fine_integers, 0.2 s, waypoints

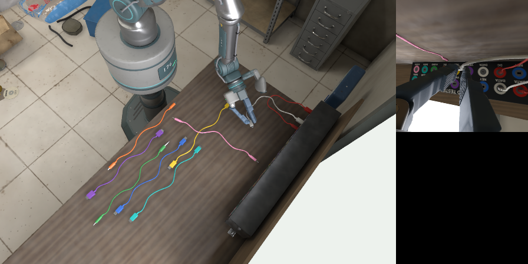R 626 -88 66, 76 -43 -48, 57 80 19, 10. Base. Camera 658 -609 1067, -18 34 -92, 87 50 1
62571,-8757,6606,7509,19381,-1813,1036,0,0,0

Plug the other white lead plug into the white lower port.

66850,-6866,7026,4528,20064,138,0,-8,6,1
